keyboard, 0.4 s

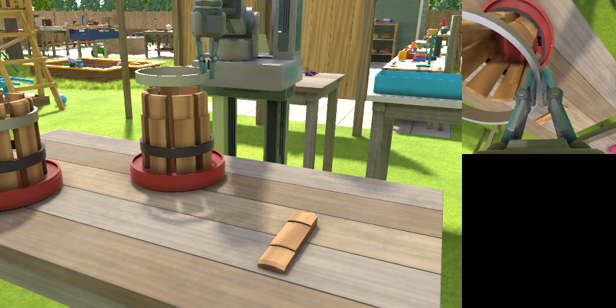R -57 127 984, -4 100 0, 94 4 33, 6. Base. Camera 372, 0 32 95, 100 0 0

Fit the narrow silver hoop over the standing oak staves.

> d2 f8 s1 x6
